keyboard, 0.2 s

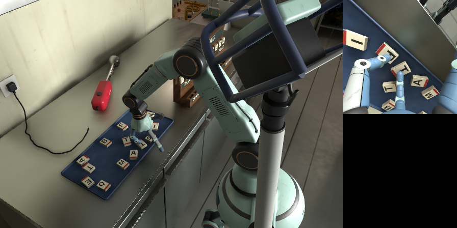R -124 937 889, 12 99 2, -31 6 -95, 101, tips 0 -32 147, 98 57 127, -26 16 146. Base. Camera 971, -1 66 75, 100 1 0

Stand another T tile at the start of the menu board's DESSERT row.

> a4 r5 s1 z3 middle -2 1 0
